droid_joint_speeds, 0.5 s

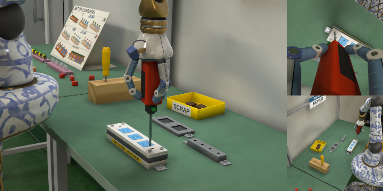R joints 77 23 -4 109 2 49 -148, 129 -422 184, 0 1 -100, 41 91 1, 37, tips 0 -23 143, 19 18 145, -30 1 144. Torso joints 589. Base. Camera -674 -937 467, 80 53 -28, 56 -83 3

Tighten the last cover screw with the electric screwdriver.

[0.00, 0.03, 0.00, 0.01, 0.00, -0.04, 0.00, 0.85, 0.000, 0.000, 0.000, -0.003, 0.003, 0.000, 0.000, 0.000, 0.000, 0.000, 0.000, 0.000, 0.000]
